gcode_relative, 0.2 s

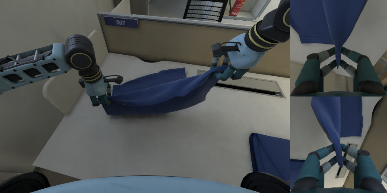R 416 -243 1036, 31 3 -95, 95 8 31, 0, tips 19 -9 129, 19 7 128, -19 8 129, -19 -7 129. L 390 163 904, 1 0 -100, -100 -8 -1, 1, tips 18 9 129, 19 -9 128, -19 -7 128, -19 7 128. Base. Head 0 55. Camera 125 -1 1309, 57 0 -82, 0 -100 0

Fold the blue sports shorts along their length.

T1 G91 G1 X-9.8 Y-3.4 Z0.2 A-0.2 B-0.1 C-0.5 S0.0
T2 G91 G1 X-5.0 Y-3.4 Z0.3 A-0.2 B0.0 C-0.6 S0.0
M100 (base) 7.1 -0.9 0.7
